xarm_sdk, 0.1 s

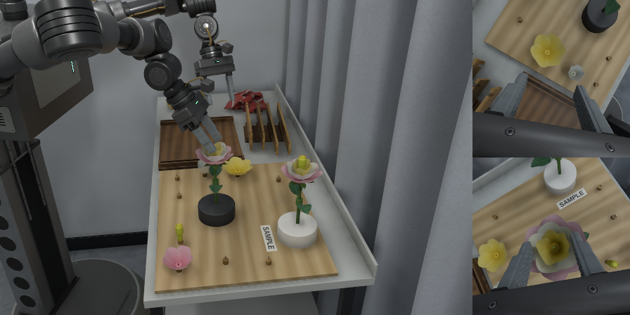R 603 -113 239, 54 1 -84, 2 -100 0, 50. L 556 158 236, 27 -36 -89, -80 -60 0, 62. Camera 861 -1045 766, -18 84 -51, 98 21 -1
right.set_servo_cartesian([602.8, -113.1, 239.1, -179.9, -32.9, 1.0])
right.set_gripper_position(387)
left.set_servo_cartesian([555.6, 157.9, 236.3, 179.7, -26.9, -52.8])
left.set_gripper_position(478)

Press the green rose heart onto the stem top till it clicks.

right.set_servo_cartesian([603.0, -113.0, 245.9, -179.8, -33.0, 1.0])
left.set_servo_cartesian([555.6, 158.0, 236.3, 179.7, -26.9, -52.8])
